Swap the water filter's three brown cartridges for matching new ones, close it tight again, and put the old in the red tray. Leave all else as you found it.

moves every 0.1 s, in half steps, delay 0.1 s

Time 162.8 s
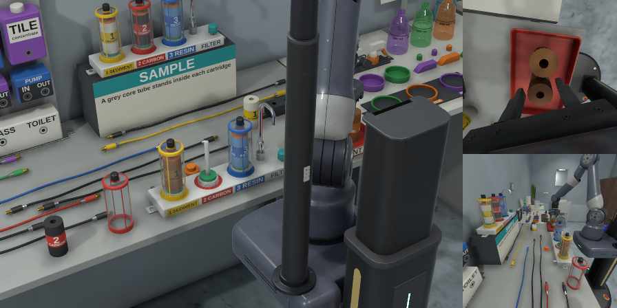C535 R561770667500600500580500441058e550649611

R499396497
R499380497
R495378497
R476384485500492500500
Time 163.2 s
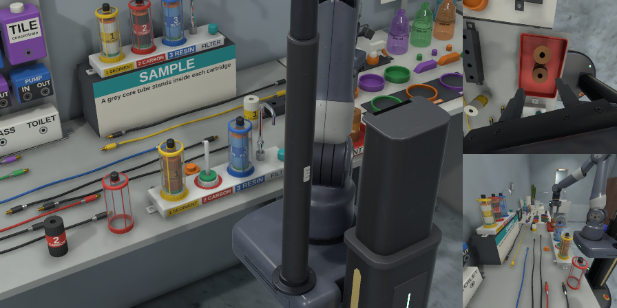C535 R560747667500600501580500441058e547645597

R452402470498484499500
R425436453498476499500
R404468442499470502500
R395494437499466502500
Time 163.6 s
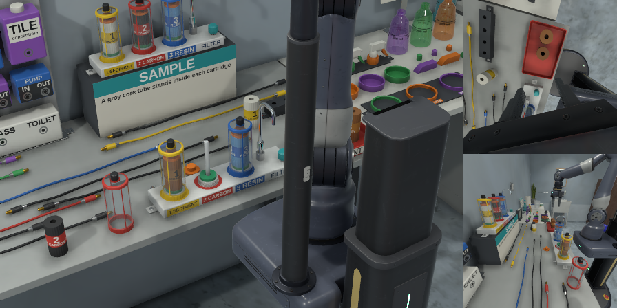C535 R548729659501600500588500452058e543643580

R394508436499464502500
R395514437499466502500
R394514436499466502500
R393514438499464502500
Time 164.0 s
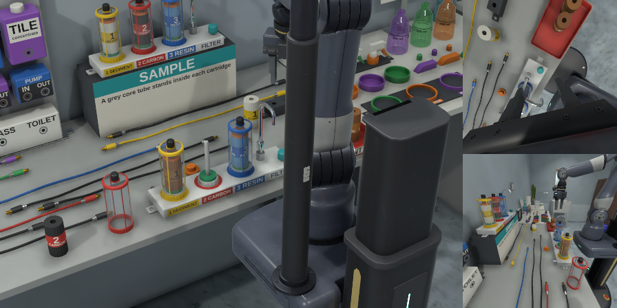C535 R524730645501600500597500477058e545643568

R393514438499464502500
R393514438499464502500
R394512436499466502500
R393512438499466502500
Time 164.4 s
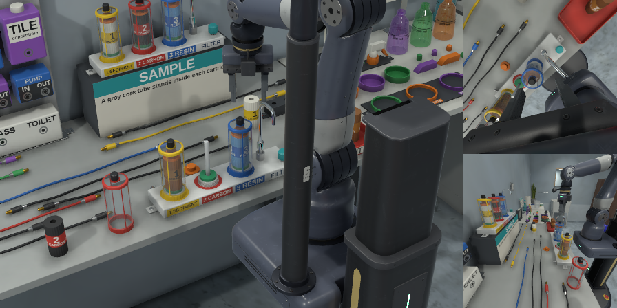C535 R501732631501600501600499504058e550643568

R393512438499466502500
R391512437499464502500
R391512437499464502500
R390514438499466502500
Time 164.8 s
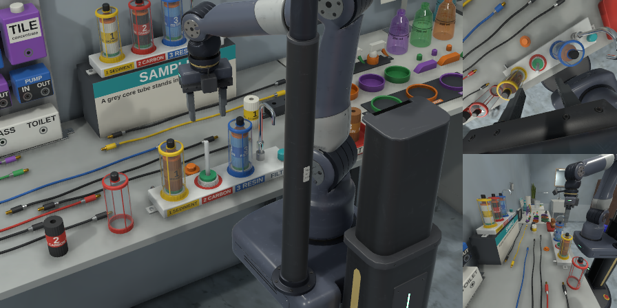C535 R477734617501600501595499530058e546643575

R390514438499466502500
R391512437497464501500
R391512437497464501500
R391512437499466502500
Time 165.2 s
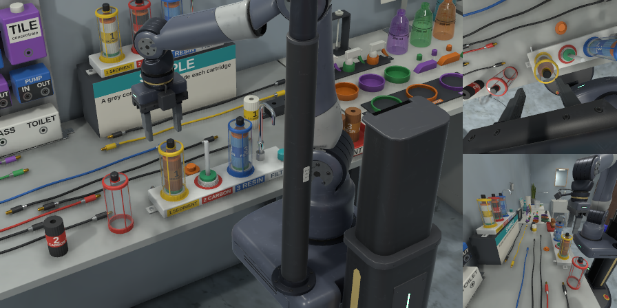C535 R453737603501600500584499554058e530643581

R389512436499466502500
R391512437499466502500
R391512437499464502500
R391512437499464502500
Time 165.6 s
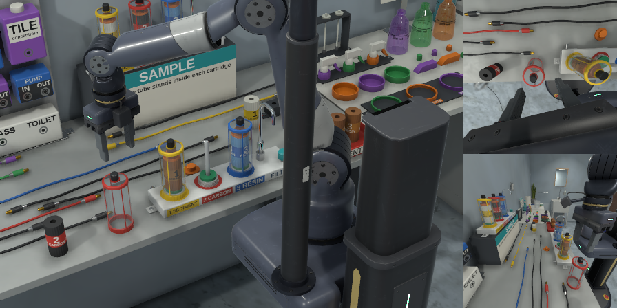C535 R429739588501600501568499574058e511648581

R393516438499466502500
R396530440499466502500
R403548444499468502500
R428576457499476502500
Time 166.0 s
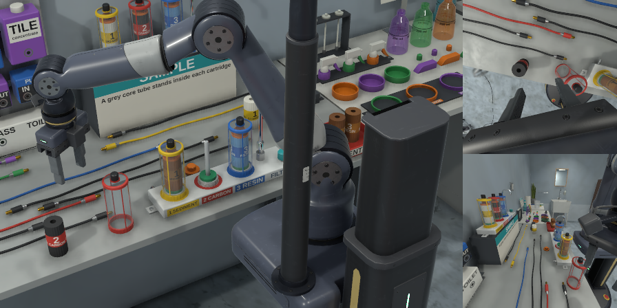C535 R406744575501600500546499589058e491659577

R453592473499486502500
R477578488499494502500
R493552496
R502524501
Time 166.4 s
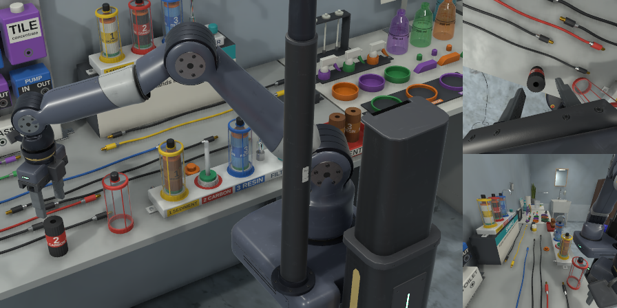C535 R398761569501600500538500593058e477670574

hold
hold
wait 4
R504498500
hold
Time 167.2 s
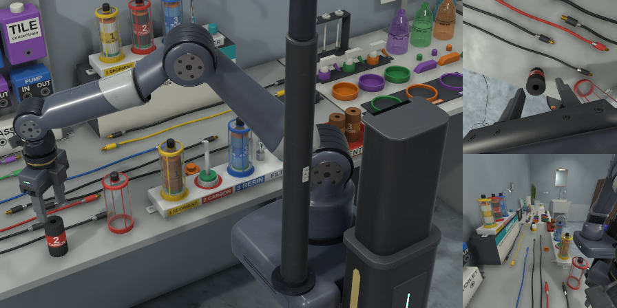C535 R398763570500600500538500593058e476671574

hold
R500500500
R500508496
R502518489500498500500
R501536487
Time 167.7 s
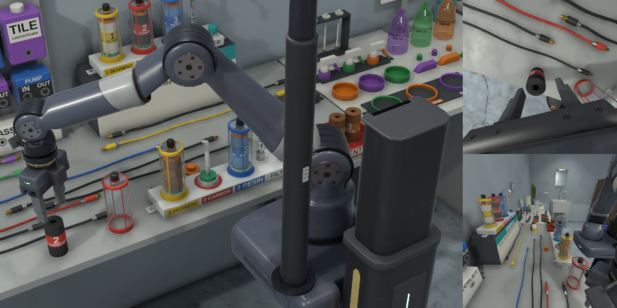C535 R398764569500600500538500592058e476671574

R500548488
R500542493
R502526497
R503510499
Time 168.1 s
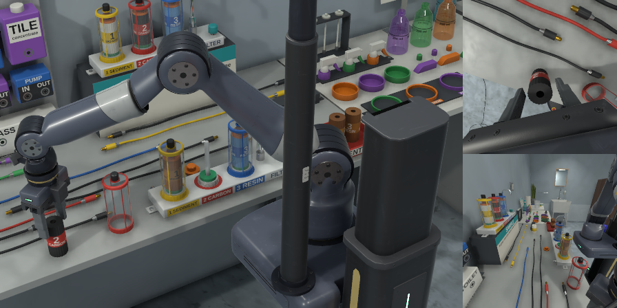C535 R397773567501600500537500593058e473674573

hold
hold
R502498501499500502460
R502498501499500502460
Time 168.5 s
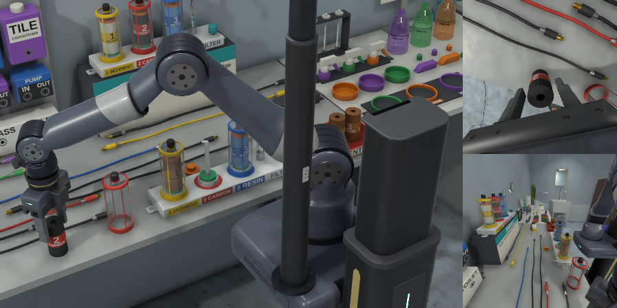C535 R398774567500600500537500593057e473675573

R502498501500500500460
R502498501500500500460
R503498499500500500490
R503498499500500500490
R500498500500500500490
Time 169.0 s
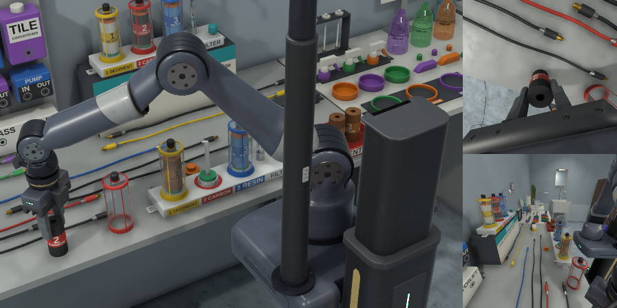C535 R398774567500600500537500593040e473675573

hold
hold
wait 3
R503480499
R503458499
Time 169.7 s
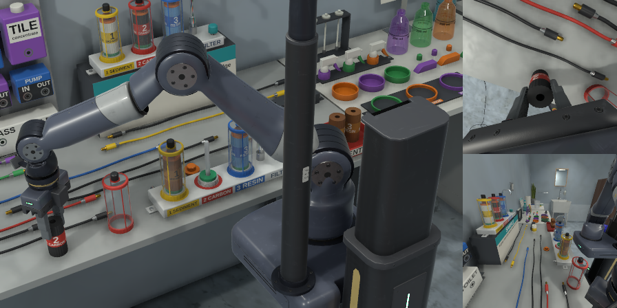C535 R397774567500600500537500593040e473675573

R504424500
R505396503
R515382510500504500500
R531384519500506500500
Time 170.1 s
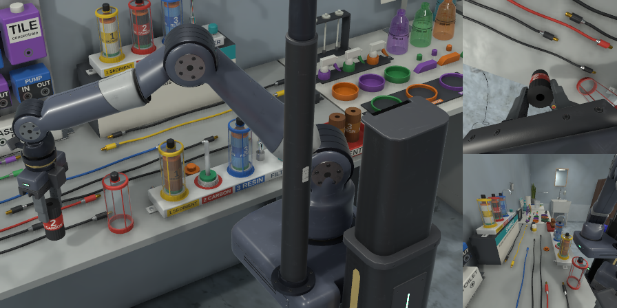C535 R398759567500600500537500593040e478669573

R554400534500512500500
R575418549501518498500
R589440558501520498500
R597456563500522500500
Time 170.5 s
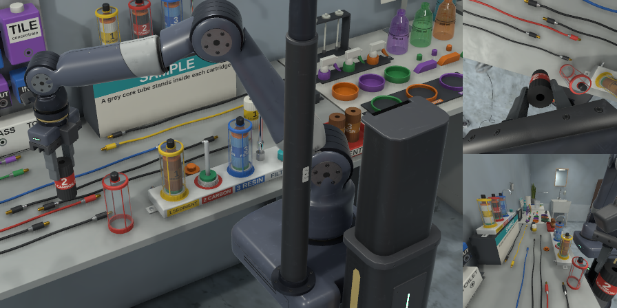C535 R408737574500600500545500589040e492658576

R603464566500524500500
R603466566501524498500
R601468565501522498500
R603468566501524498500
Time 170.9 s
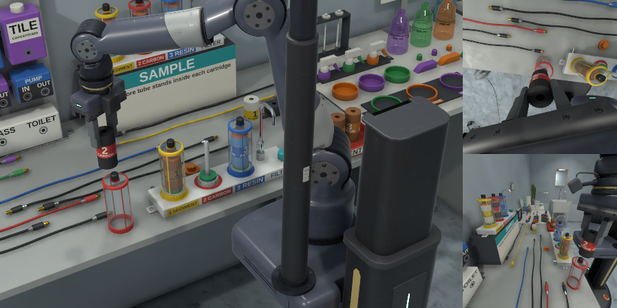C535 R430728588499600500560500580040e513648580

R601468565501524498500
R601466565500524500500
R601466565500524500500
R603466566501524498500
